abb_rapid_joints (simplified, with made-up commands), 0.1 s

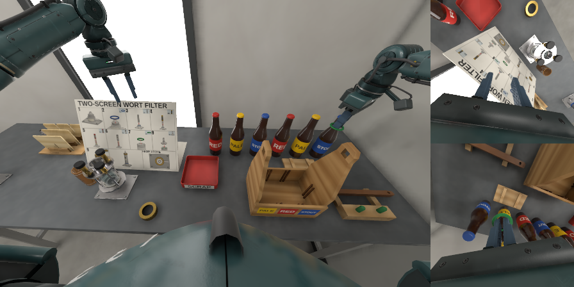R joints 116 53 -123 72 -71 80 159, 542 -411 240, 6 4 -100, -56 83 0, 7. L joints 102 45 -82 72 93 -108 63, 540 320 329, 0 0 -100, -58 81 0, 40. Torso joints 419. Base. Head 3 45. Camera 111 4 550, 71 4 -70, 5 -100 0
T_ROB_R: MoveAbsJ [115.8,53.3,-122.5,71.5,-70.6,80.4,158.9], v10, fine, tool0;
T_ROB_R: g_MoveTo 6.5;
T_ROB_L: MoveAbsJ [101.6,45.0,-82.0,71.7,92.7,-108.0,63.1], v10, fine, tool0;
T_ROB_L: g_MoveTo 40.4;
Set_torso [418.9];
Set_base [0.0,0.0,0.0];
Set_head [3.0,44.7];

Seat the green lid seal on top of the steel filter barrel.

T_ROB_R: MoveAbsJ [121.5,51.7,-122.7,69.0,-68.3,86.4,157.5], v400, fine, tool0;
T_ROB_R: g_MoveTo 11.0;
T_ROB_L: MoveAbsJ [101.5,45.1,-82.0,71.8,92.6,-107.9,63.1], v10, fine, tool0;
Set_base [-0.1,-0.2,0.0];
